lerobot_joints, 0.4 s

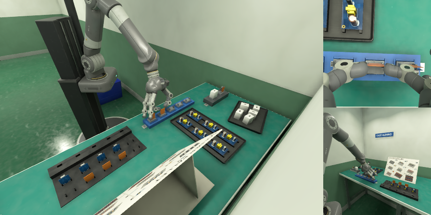R joints 24 18 -9 115 -24 28 115, 530 -349 71, 25 -35 -90, -77 -63 3, 24, tips 0 -27 158, 30 100 174, 0 21 160, -30 100 174. Torso joints 619. Base. Camera 530 -987 564, 0 80 -61, 100 0 0
{"j1.pos": 24.1, "j2.pos": 18.5, "j3.pos": -9.1, "j4.pos": 114.6, "j5.pos": -23.6, "j6.pos": 28.2, "j7.pos": 114.7, "grip.pos": 16, "thumb_x.pos": 0.0, "thumb_y.pos": -26.9, "thumb_z.pos": 158.1, "index_x.pos": 30.3, "index_y.pos": 99.5, "index_z.pos": 174.1, "middle_x.pos": 0.0, "middle_y.pos": 20.8, "middle_z.pos": 160.5, "ring_x.pos": -30.3, "ring_y.pos": 100.4, "ring_z.pos": 173.9, "t1.pos": 618.7, "forward.pos": 0.0, "left.pos": 0.0, "turn_left.pos": 0.0}

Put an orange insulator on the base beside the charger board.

{"j1.pos": 24.1, "j2.pos": 18.4, "j3.pos": -9.1, "j4.pos": 114.6, "j5.pos": -23.7, "j6.pos": 28.3, "j7.pos": 114.6, "grip.pos": 18, "thumb_x.pos": 0.0, "thumb_y.pos": -29.2, "thumb_z.pos": 158.2, "index_x.pos": 30.3, "index_y.pos": 100.2, "index_z.pos": 173.5, "middle_x.pos": 0.0, "middle_y.pos": 23.6, "middle_z.pos": 160.2, "ring_x.pos": -30.3, "ring_y.pos": 101.4, "ring_z.pos": 173.9, "t1.pos": 618.7, "forward.pos": 0.0, "left.pos": 0.0, "turn_left.pos": 0.0}
